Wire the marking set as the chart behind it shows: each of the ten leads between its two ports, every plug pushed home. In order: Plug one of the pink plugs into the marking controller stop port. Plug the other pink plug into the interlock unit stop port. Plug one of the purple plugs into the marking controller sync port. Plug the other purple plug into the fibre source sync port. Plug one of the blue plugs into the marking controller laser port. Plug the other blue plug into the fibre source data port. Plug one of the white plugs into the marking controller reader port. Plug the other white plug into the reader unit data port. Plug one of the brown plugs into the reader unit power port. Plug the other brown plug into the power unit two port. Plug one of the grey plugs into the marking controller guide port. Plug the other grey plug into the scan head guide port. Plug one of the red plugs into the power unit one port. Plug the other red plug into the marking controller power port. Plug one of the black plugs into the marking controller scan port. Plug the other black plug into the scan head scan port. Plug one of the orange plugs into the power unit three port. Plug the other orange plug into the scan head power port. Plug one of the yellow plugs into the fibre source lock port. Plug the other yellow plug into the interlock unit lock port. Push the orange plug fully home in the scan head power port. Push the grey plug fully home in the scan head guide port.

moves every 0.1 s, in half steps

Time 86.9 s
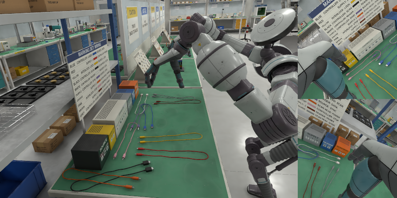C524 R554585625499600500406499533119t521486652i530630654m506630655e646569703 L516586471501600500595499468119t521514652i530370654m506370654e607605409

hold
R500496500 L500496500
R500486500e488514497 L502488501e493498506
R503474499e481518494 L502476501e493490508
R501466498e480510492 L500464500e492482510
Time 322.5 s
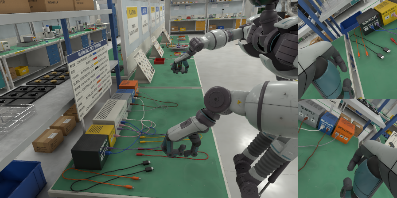C524 R557627642499600500405499531010t524537633i526580636m508554593e691557671 L524629398500600499600500502010t524463633i526420636m508446593e643560331

hold
hold
B500499500
B500495500
B500489500
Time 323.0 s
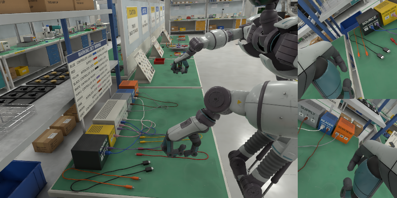C524 R557627642499600500405499531010t524537633i526580636m508554593e691557671 L524629398500600499600500502010t524463633i526420636m508446593e643560332

R501502503 B500482500
B500476500
B499472500
B499468500
B499466500
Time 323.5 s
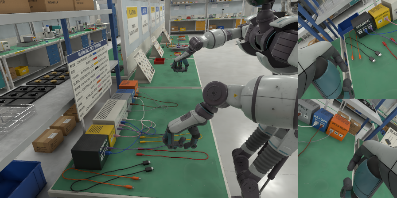C524 R559627655499600499405500531010t524537633i526580636m508554593e693557684 L526629411500600499600500502010t524463633i526420636m508446593e645560344

B499464500
B499463500
B499463500
B499464500
B499467500
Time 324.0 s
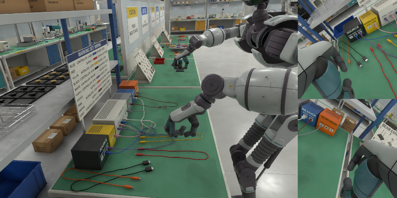C524 R562627674499600499405500531010t524537633i526580636m508554593e697557702 L529629430500600499600500502010t524463633i526420636m508446593e648560363

B499470500
B499475500
B500479500
B500485499
B500491499
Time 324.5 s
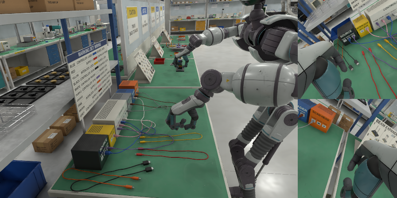C524 R564627686499600499405500531010t524537633i526580636m508554593e699557715 L531629441500600499600500502010t524463633i526420636m508446593e650560376

hold
hold
hold
hold
hold
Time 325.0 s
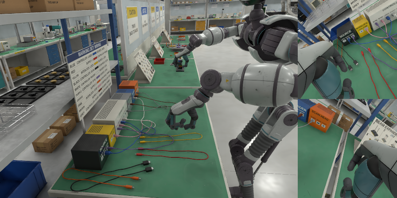C524 R565627686499600500405499532010t524537633i526580636m508554593e699557715 L531629442500600499600500502010t524463633i526420636m508446593e650560376

hold
hold
hold
L493510508500484500500t500501500i500501500
L484522519500468500500
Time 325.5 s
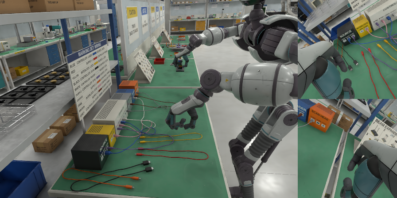C524 R565627687499600499405499531010t524537633i526580636m508554593e699557715 L531630443500600499600500506010t524463633i526420636m508446593e649559376

L474532533500450500500t500497498i501505498m500500499
L467538539500438500500t500499500i500501500m500499500
L465544544500432500500t500498499i500503499
L464546546500428500500t500500501i500498501m500500501
L464548546500426500500i500499500
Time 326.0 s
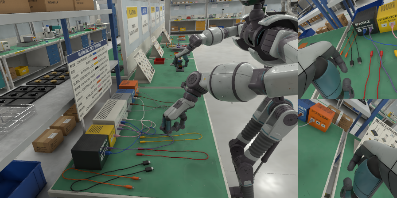C524 R565627687499600500405500532010t524537633i526580636m508554593e699557715 L523640452500600501582499557007t524462633i526423635m508445593e615551381

L463548548500424500500
L463552550498424499500
L463558550498424499500
L465576544498432499500e370526592
L472596536499444497500e394538587
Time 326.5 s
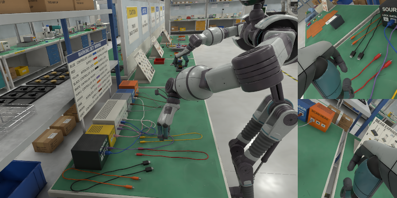C524 R565627687499600500405500532010t524537633i526580636m508554593e699557715 L515652463499600501535500594008t524462633i526421635m508446593e576552402

L482590523501466498500e432538561
L494566509500486500500
L500532500
hold
hold
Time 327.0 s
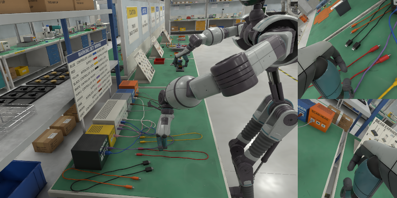C524 R565627687499600499405499532010t524537633i526580636m508554593e699558715 L512669467500600500515500599008t524462633i526421635m508446593e566558410

hold
L500510500t500499500
L498520499
L501528498499500497500t500495498i500505498m500500498
L501526498t500499500i500501500m500500499
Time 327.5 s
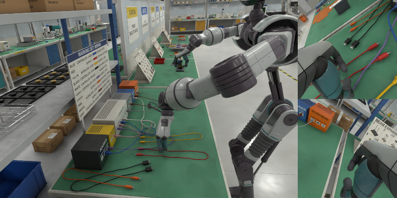C524 R565627687499600499405500532010t524537633i526580636m508554593e699558715 L512673467500600500515500599006t524461633i526422635m508446593e566560411

L498520499t500497499i500502499
L498512499t501492497i501508497m500500497
L500506500t500501500i500501500m500500501
Lt501495498i501505498m500500499
Lt499505502i499495502m500500502
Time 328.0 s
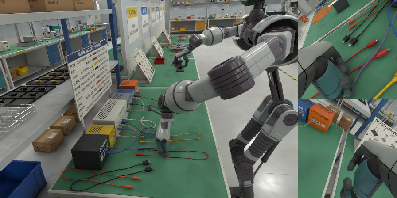C524 R565627687499600499405500532010t524537633i526580636m508554593e699558715 L512676467501600500515500599000t525456632i527427633m508446592e565561412

Li499497502
Lt499502502i499499503m500500502
Lt500496501i500503502
Lt500494500i500504501
Lt500495500i500505500
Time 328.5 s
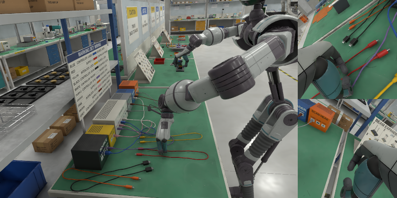C524 R565627687499600499405500532010t524537633i526580636m508554593e699557715 L512675467500600500515500599000t524455633i527428635m508446593e565561412

Lt500496500i501505500
Lt500497500
Lt500497500i500504501
Lt500496500i500504500
Lt500496500i500504500
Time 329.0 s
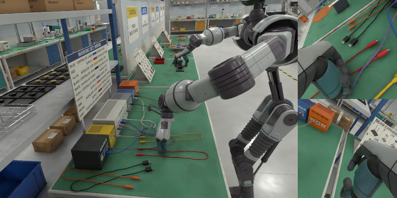C524 R565627687499600499405500532010t524537633i526580636m508554593e699557715 L512675467500600500515500599000t524451634i528434635m508446593e565561412

Lt500495500i500501500
Lt502491494i502509495m500500498
Lt503482488i504518489m500501496
Lt505475482i506525482
L503502497i505524483m500500496
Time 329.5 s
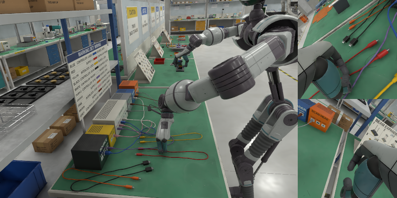C524 R565627687499600499405500532010t524537633i526580636m508554593e699558715 L512675467500600500515500599000t524450634i528434635m508446590e565561412

L510500497500498500500m500500496
L519496495m500500496e507492492
L528494494m500500496
L538494492m500500496
L549498492501500498500m500500496
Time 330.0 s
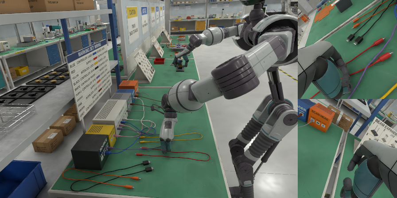C524 R565627687499600499405500532010t524537633i526580636m508554593e699557715 L517674465500600500514500599000t524450634i528434636m509446584e568560409

L556498488m500500496
L561500488m500499497e528498474
L558502489e523496479
L549504492m500498499
L535504495m500499499
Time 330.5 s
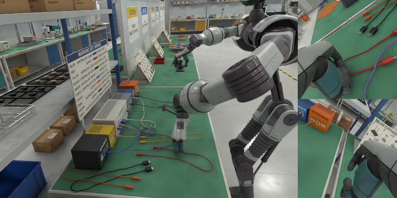C524 R565627687499600499405499532010t524537633i526580636m508554593e699557715 L532674463500600500514500599000t524450634i528434636m509445579e575560403

L521506496
L509502499
hold
hold
hold
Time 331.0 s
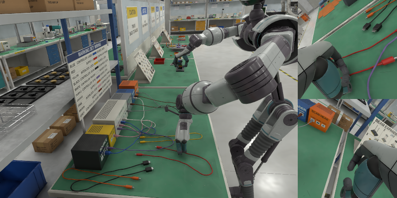C524 R565627687499600499405500532010t524537633i526580636m508554593e699557715 L534675462501600500514500599000t524450634i528434636m509445579e576561402

Lt504477484i505520485m500500501
Lt502491492i502507493m500501506
Lt500507498i499492499m500501511
Lt500513500i498486500m500500508
Lt499515501i497485501m500499508
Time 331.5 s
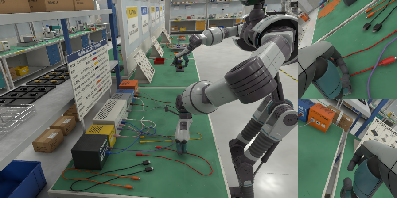C524 R565627687499600499405500532010t524537633i526580636m508554593e699557715 L534675462501600500514500599000t525452632i528431634m509446587e576561402

Lt499509501i498491501m500500505
Lt500506500i500498500m500500503
Lm500500501
Lt500502501
hold
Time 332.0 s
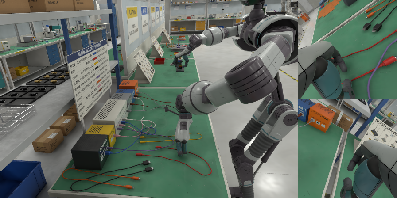C524 R565627687499600499405500532010t524537633i526580636m508554593e699557715 L534675462501600500514500599012t524465633i526420635m509445592e576561402

hold
L500498500
L500490500t500500501
L500480500
L500474500t500499500
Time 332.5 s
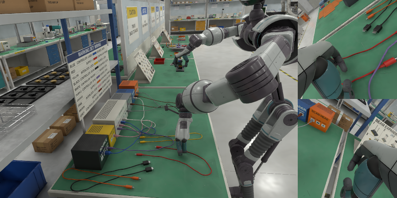C524 R565627687499600499405500532010t524537633i526580636m508554593e699557715 L534673462501600500514500599012t524465634i526420635m509445592e577560401

L500472500t500499499
L500478500
hold
hold
hold
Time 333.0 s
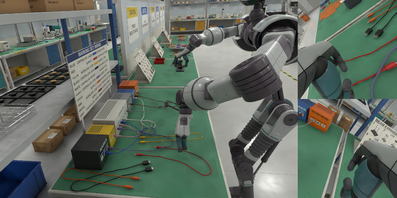C524 R565627687499600499405500532010t524537633i526580636m508554593e699557715 L534668462501600500514500599010t524464633i526420635m509445592e578559400

L494504509t500498500i500503500
L487510516i500502499
L480514522t501491496i501509496m500500498e469500524
L478518523499500502500t500499500i500502500m500500501
L482522517t500499499i500502500m500501500
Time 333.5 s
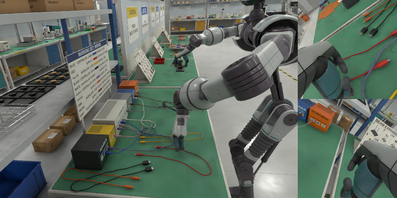C524 R565627687499600499405500532010t524537633i526580636m508554593e699557715 L531671466501600500514500599002t525458631i527426633m509445592e573559404

L490528509t501492497i501508497m500500498
L497522503t500500501i500499501m500500501
L500514500t500496500i500503500m500500499
L500506500t499505503i499494503m500500502
hold
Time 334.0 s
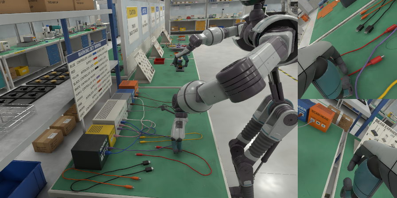C524 R565627687499600499405499532010t524537633i526580636m508554593e699557715 L530676467500600500514500599000t525456632i527428634m509446592e570562407

Li499495502
Li499495502
Lt500498501i500499502
Lt500495501i500503502
Li500503501
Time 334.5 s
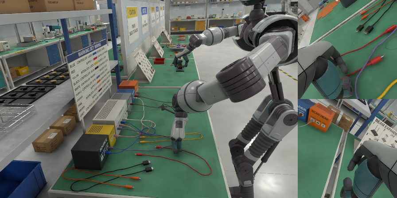C524 R565627687499600499405500532010t524537633i526580636m508554593e699557715 L529675467500600500514500599000t524456633i527427635m509446593e570562407

Lt500495500i500504501
Lt500496500i500504501
L502504501i500504501
Lt500497500i500504501
Lt500501499i500500501
Lt501491495i501508496m500500498
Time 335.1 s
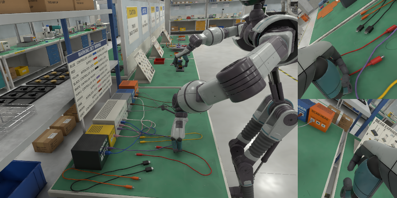C524 R565627687499600499405500532010t524537633i526580636m508554593e699557715 L530675467500600500514500599000t524451633i528432635m509446593e571562407

Lt503482489i504516490m500501496
Lt504476485i505522485
L502500501m500500496
L503492499m500500496
L503480497t504476485m500500496
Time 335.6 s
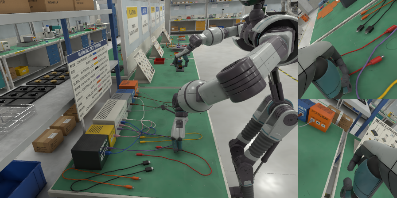C524 R565627687499600499405500532010t524537633i526580636m508554593e699558715 L530674467500600500514500599000t524450633i528433635m509446587e571562406

L506468496t504476484m500500496
L511456494501500498500i505522484m500500496
L513446494501502498500t504476484i505523484m500500496e522472479
L510434496m500500496e524470477
L510428497m500499497e523470479
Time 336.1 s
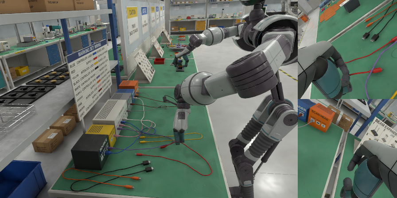C524 R565627687499600499405499532010t524537633i526580636m508554593e699558715 L532660466500600501515499599000t524449634i528433636m509446580e576556401

L509424499t504475483e522472483
L505426504i505523483m500498499e517474485
L505434504m500499499e513478490
L507446505e510482491
L502458505
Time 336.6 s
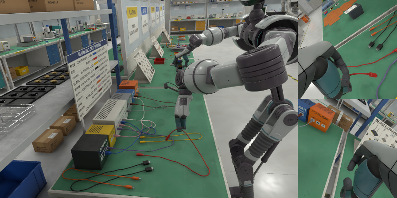C524 R565627687499600499405499532010t524537633i526580636m508554593e699558715 L534643467500600501515499599000t524449634i528433636m509444579e581550398

L501476503
L500492500
hold
hold
hold
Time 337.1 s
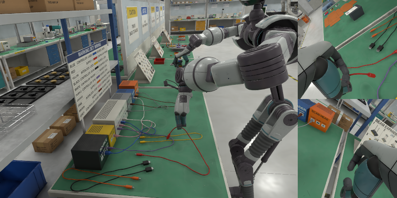C524 R565627687499600499405500532010t524537633i526580636m508554593e699557715 L534641467501600500515500599000t524449634i528433636m509444579e581549397

hold
hold
hold
hold
hold
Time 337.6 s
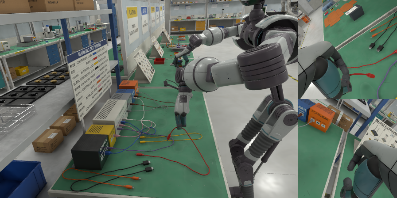C524 R565627687499600499405500532010t524537633i526580636m508554593e699557715 L534641467501600500515500599000t524449634i528433636m509444579e581549397

hold
hold
hold
hold
hold
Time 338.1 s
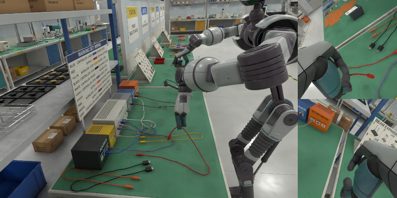C524 R565627687499600499405500532010t524537633i526580636m508554593e699557715 L534641467501600500515500599000t524449634i528433636m509444579e581549397

L502502512500502500500
L504506527500504500500
L507510552500508500500
L507514574500510500500e439504549
L510516588500512500500e428504561
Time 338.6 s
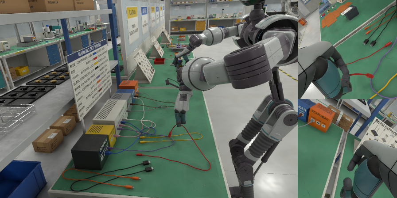C524 R565627687499600500405499532010t524537633i526580636m508554593e699557715 L535644479501600500521500598000t524449634i528433636m509444579e573550403

L510518593500514500500e427508568
L512520593501516498500e430516571
L510518593500514500500e431514574
L513520591500514500500e434516577
L511520591502514501500e442520580
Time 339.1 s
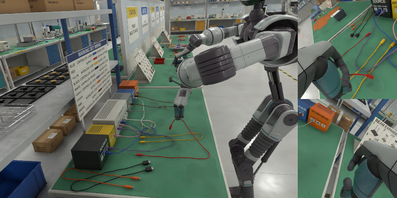C524 R565627687499600499405500532010t524537633i526580636m508554593e699557715 L538648503501600500534500594000t524449634i528433636m509444579e555554423

L513528590503514499500e447526582
L516540582501512498500e453534580
L518552572500512500500e460542577
L522564563502510501500e470548570
L523570555502508501500e476552564
